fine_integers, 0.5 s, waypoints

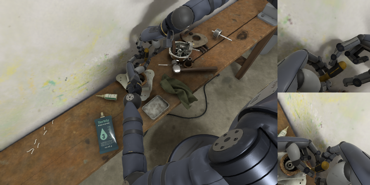R 551 13 192, 7 -1 -100, 88 48 5, 33, tips 15 22 124, 24 71 126, 6 70 125, -10 41 66, -22 39 59. L 561 20 149, 11 -99 -7, -99 -11 -7, 14, tips 15 -31 124, 24 -60 125, 6 -61 125, -10 -43 56, -22 -42 51. Base. Camera 137 405 783, 41 -33 -85, -66 -75 -3
55117,1257,19212,15744,26448,377,3327,1510,2244,12446,2381,7094,12576,629,7048,12528,-969,4051,6579,-2152,3899,5930,56105,1975,14884,13115,-12574,13074,1435,1471,-3141,12443,2362,-6046,12512,590,-6107,12521,-964,-4301,5575,-2193,-4181,5058,0,0,0

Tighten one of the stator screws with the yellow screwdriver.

55436,1109,19344,5289,30307,59,3318,1525,2210,12445,2380,7098,12574,628,7052,12524,-970,4060,6600,-2132,3897,5883,56125,2021,14879,13113,-12570,13075,0,1569,-4363,12108,2281,-5524,12344,650,-5633,12317,-977,-4236,5605,-2147,-4144,5089,-2,7,3
